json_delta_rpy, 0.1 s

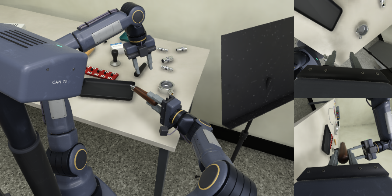R 401 197 154, -18 98 0, 0 0 100, 29. L 451 318 201, 16 -13 -98, 96 -20 18, 44. Base. Camera -17 -347 761, 45 60 -66, 83 -56 4

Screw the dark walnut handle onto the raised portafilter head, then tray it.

{"right": {"position": {"x": 2.5, "y": -7.4, "z": 2.7}, "rotation": {"roll": -0.1, "pitch": 0.2, "yaw": -1.1}, "grip": 0.00}, "left": {"position": {"x": 10.1, "y": 2.4, "z": -4.4}, "rotation": {"roll": 2.1, "pitch": -0.9, "yaw": -3.0}, "grip": 0.24}}
